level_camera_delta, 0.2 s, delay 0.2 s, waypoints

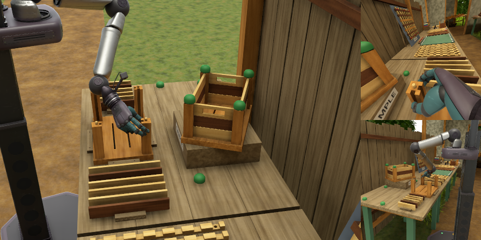R -130 838 1364, 72 68 9, 13 -1 -99, 49, tips 15 15 125, 24 79 126, 7 78 125, -10 41 65, -22 40 59. Base. Camera 977, 0 51 86, 100 -1 0

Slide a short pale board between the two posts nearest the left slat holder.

R465466509500500501478t500512500i500487500m499488500r500499500l501500501 B500500500
